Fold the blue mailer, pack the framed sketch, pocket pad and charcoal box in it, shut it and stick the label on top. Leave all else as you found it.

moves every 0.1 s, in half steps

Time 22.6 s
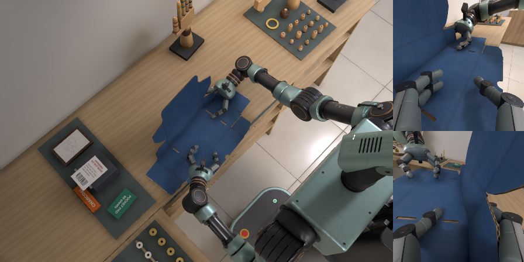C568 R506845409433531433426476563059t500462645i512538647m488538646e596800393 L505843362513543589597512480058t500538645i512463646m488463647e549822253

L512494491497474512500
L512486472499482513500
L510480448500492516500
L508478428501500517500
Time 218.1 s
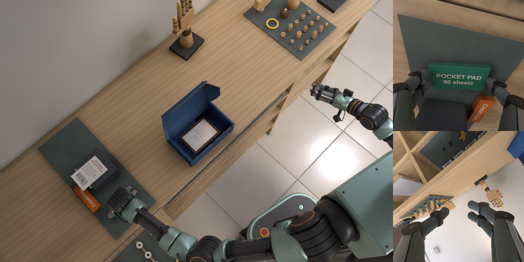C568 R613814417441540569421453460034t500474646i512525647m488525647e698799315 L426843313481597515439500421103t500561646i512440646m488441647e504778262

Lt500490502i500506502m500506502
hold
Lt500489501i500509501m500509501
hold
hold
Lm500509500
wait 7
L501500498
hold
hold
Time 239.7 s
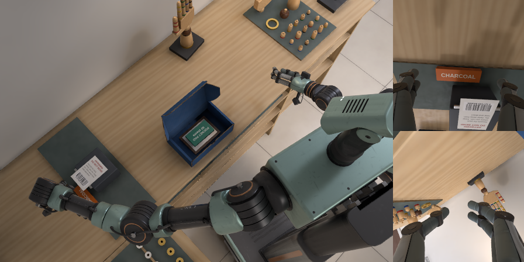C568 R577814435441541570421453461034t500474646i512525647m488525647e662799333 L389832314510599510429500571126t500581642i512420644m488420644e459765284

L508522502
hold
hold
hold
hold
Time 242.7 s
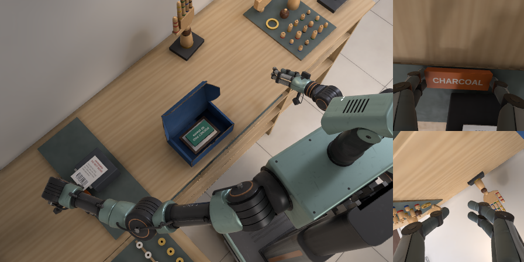C568 R577814435441540570421453461034t500474646i512525647m488525647e662799333 L392843317510599510430500571115t500566647i512434648m488434648e461769288

L482466483
L480456479
L485440482
L493428489
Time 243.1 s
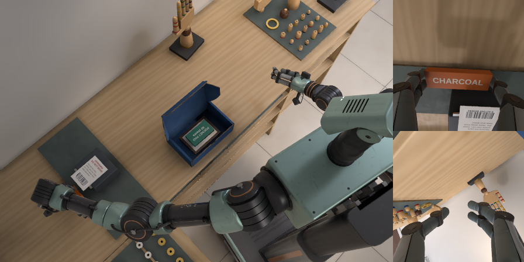C568 R577814435441540570421453461034t500474646i512525647m488525647e662799333 L388833314510599510430500571115t500566647i512434648m488434648e459765287

L499422495
L499420497
L501432498
L503446499
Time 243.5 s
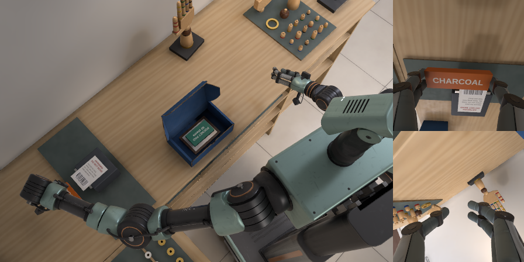C568 R577814435441540570421453461034t500474646i512525647m488525647e662799333 L388818313510599510430500571115t500566647i512434648m488434648e457761282

L503468499
hold
hold
hold
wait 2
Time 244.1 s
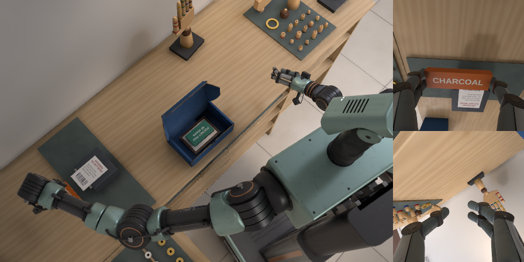C568 R577814435441540570421453461034t500474646i512525647m488525647e662799333 L388815313510599510430500571115t500566647i512434648m488434648e457760281

B500496497
B499486490
B497471479
B495457469
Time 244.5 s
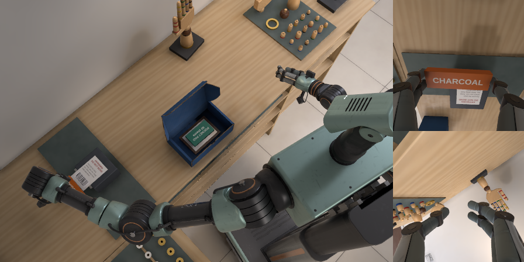C568 R585814437443541572420453463034t500474646i512525647m488525647e668799334 L392817321511599510432501573115t500566647i512434648m488434648e461760287

B493446462
B493442460
B492442459
B493449462
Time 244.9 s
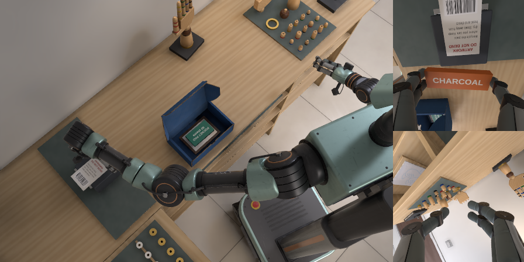C568 R625815448452541578416453473034t500474646i512525647m488525647e693799334 L419815355511599508441500581115t500566647i512434648m488434648e482760313

L497502494502500501500 B495461470
B497473479
B499488491
hold
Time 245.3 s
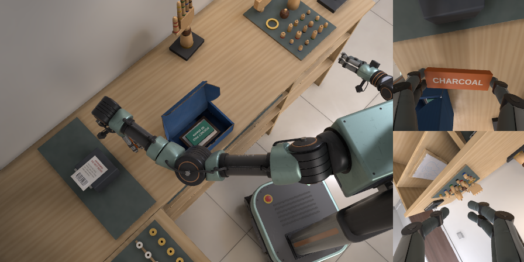C568 R646815450457540581415452478034t500474646i512525647m488525647e706799332 L435815371511599507447500585115t500566647i512434648m488434648e494761324

hold
hold
hold
hold
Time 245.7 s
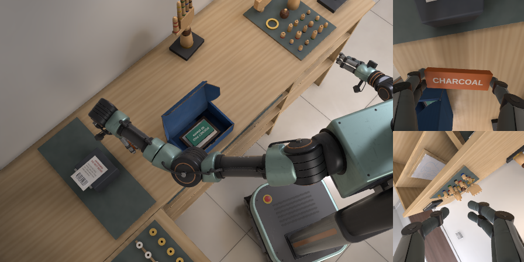C568 R643814450457541581414453478034t500474646i512525647m488525647e705799332 L432816370512599508447500584115t500566647i512434648m488434648e494760324

hold
hold
hold
hold
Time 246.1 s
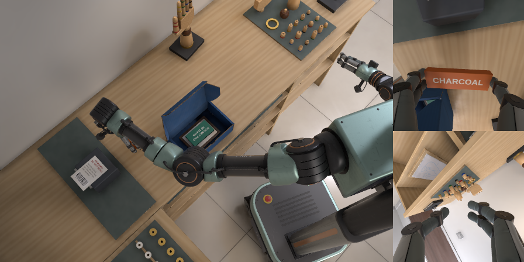C568 R644814450457541581415453478034t500474646i512525647m488525647e705799332 L433816371512599508447500584115t500566647i512434648m488434648e494760324

L500486496500508504500
L500472493499518506500
L499462490498528508500
L499456490497534510500
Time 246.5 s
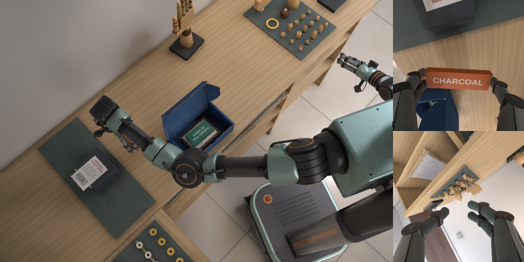C568 R644814450457540581415453478034t500474646i512525647m488525647e705799332 L432811370509599506457499590115t500566647i512434648m488434648e493760322

L500456488497536510500
L502456489497536510500
L504456493498536508500
L508456495498536508500
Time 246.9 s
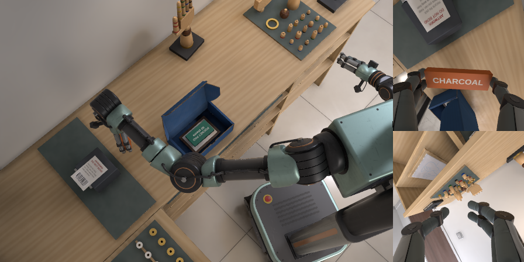C568 R644814450457540581415453478034t500474646i512525647m488525647e705799332 L432804368503600502480499598115t500566647i512434648m488434648e492757318

L509458496499536506500
L513460498497538505500
L515462497498538503500
L516464500500538504500
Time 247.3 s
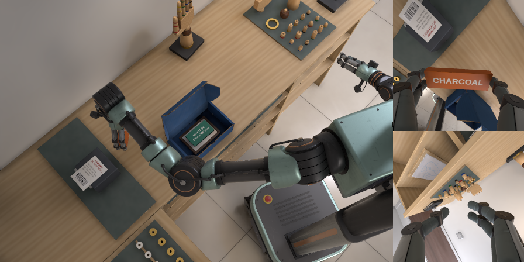C568 R644814450457540581415453478034t500474646i512525647m488525647e705799332 L434794367499600500511500599115t500566647i512434648m488434648e491755315

L518464501501536503500
L521466503499536502500
L525468505500538500500
L525472508503536499500
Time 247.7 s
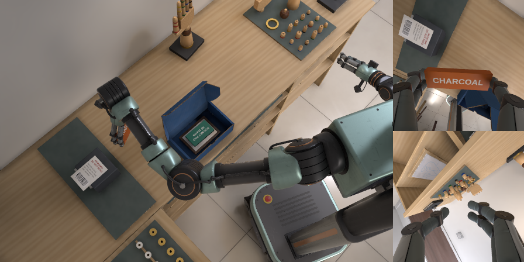C568 R644814450457540581415453478034t500474646i512525647m488525647e705799332 L438788368497600500538501592115t500566647i512434648m488434648e491752312

L530474508503538499500
L532476509503536499500
L533478510503536499500
L535478511502538497500
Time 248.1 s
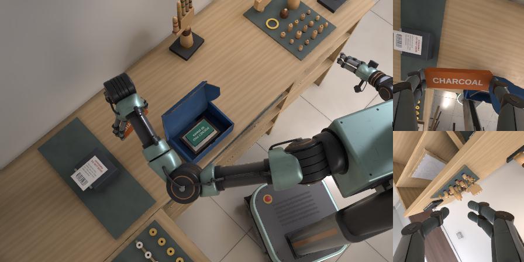C568 R644814450457540581415453478034t500474646i512525647m488525647e705799332 L444783371498600503562499578115t500566647i512434648m488434648e490749309

L535480511502538497500
L539482513504538498500
L539484513503536499500i500509501m500506501
L540484512503536499500
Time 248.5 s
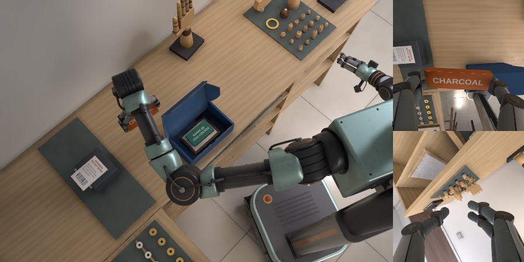C568 R644814450457540581415453478034t500474646i512525647m488525647e705799332 L451780374500600505581497558115t500566647i512434648m488434647e490748307

L541488513503536499500
L540490512503536499500
L541490513502538501500
L542492511501538503500
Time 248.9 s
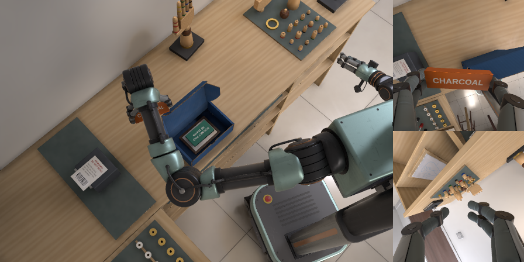C568 R644814450457540581415453478034t500474646i512525647m488525647e705799332 L459778377502600506594497533115t500566647i512434647m488434647e490747306

L545494510501538503500
L543494509501536503500
L543496509501536503500
L544498508501536503500
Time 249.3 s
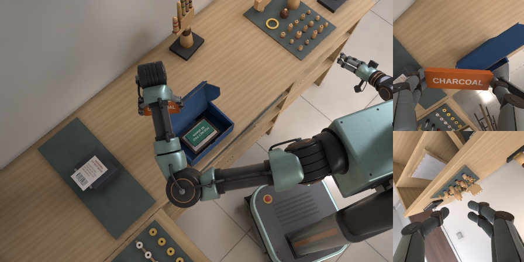C568 R644814450457540581415453478034t500474646i512525647m488525647e705799332 L468777380501600506600499506115t500566647i512434647m488434647e490747305

L543498507501536503500
L545498506501538505500
L544498505501538505500
L544498505500538504500
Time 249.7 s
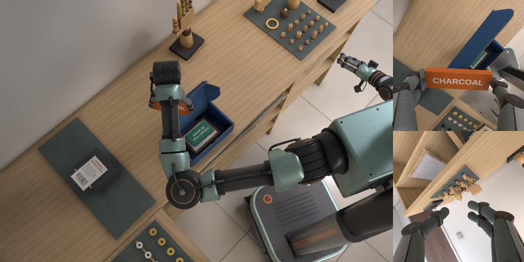C568 R644814450457540581415453478034t500474646i512525647m488525647e705799332 L477777381499600506597503478115t500566647i512434647m488434647e490746304

L544498505501538503500
L543500502501536503500
L540498498500536504500
L540496498501536503500
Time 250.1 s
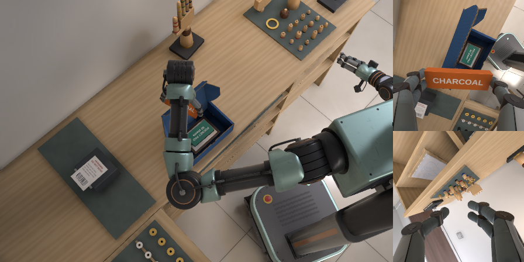C568 R644814450457541581415453478034t500474646i512525647m488525647e705799332 L486778382498600507588505452115t500566647i512434647m488434647e490747304

L541498497499538502500
L540498496499538502500
L537498496500538500500
L534496494498536499500
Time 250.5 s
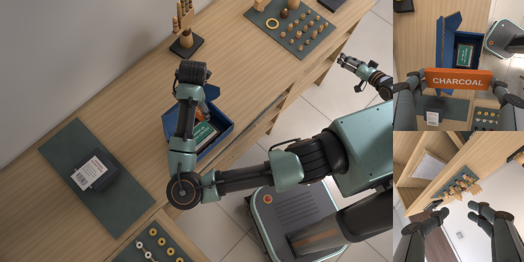C568 R644814450457541581415453478034t500474646i512525647m488525647e705799332 L494778382499600507570506429115t500566647i512434647m488434647e490747303

L533496492498536499500
L531496491498538499500
L527498490498536499500
L526500492499538497500
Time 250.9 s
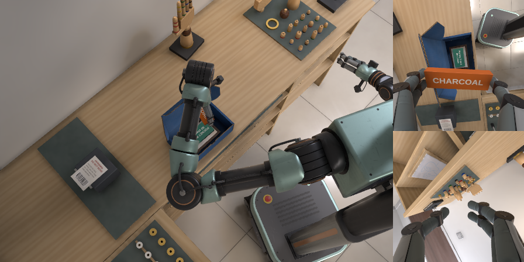C568 R644814450457540581415453478034t500474646i512525647m488525647e705799332 L500778380501600506548504413115t500566647i512434647m488434647e490747303

L521502492499538497500
L518504492498538499500
L515508495498536499500
L514510496500536500500
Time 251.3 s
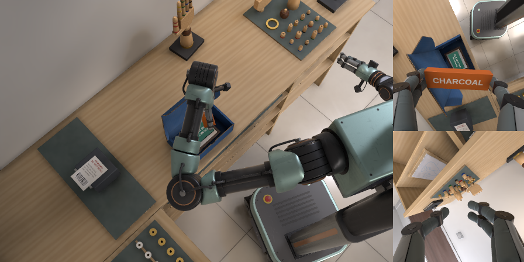C568 R644814450457540581415453478034t500474646i512525647m488525647e705799332 L504779379504600504522503403115t500566647i512434647m488434647e491748303

L508514498500538500500
L505516499502538501500
L503522499502536504500
L503524499501536505500
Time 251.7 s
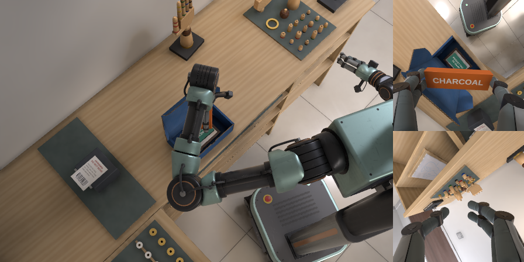C568 R644814450457541581415453478034t500474646i512525647m488525647e705799332 L505783379504600504497504400115t500566647i512434647m488434647e491748302

L502528501501536505500
L498530503503536506500
L496534502503536506500
L495536504503536506500
